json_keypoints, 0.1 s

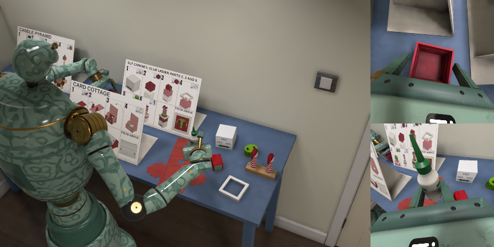R 386 -454 176, 69 58 -44, 64 -76 0, 37. L 552 187 37, -4 -59 -81, -100 7 0, 110. Base. Camera -551 -1101 1375, 59 43 -69, 54 -84 -6
{"right": {"points": [303.7, -523.2, 229.4, 367.8, -432.3, 176.2, 404.5, -475.7, 176.5]}, "left": {"points": [557.4, 257.3, 133.6, 487.2, 191.6, 36.7, 616.8, 182.1, 36.5]}, "base": [0.0, 0.0, 0.000]}

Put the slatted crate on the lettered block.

{"right": {"points": [303.5, -523.2, 229.6, 369.6, -434.5, 176.5, 402.4, -473.5, 176.7]}, "left": {"points": [557.7, 257.2, 134.2, 506.5, 190.1, 37.3, 598.2, 183.4, 37.1]}, "base": [0.1, 0.3, 0.000]}
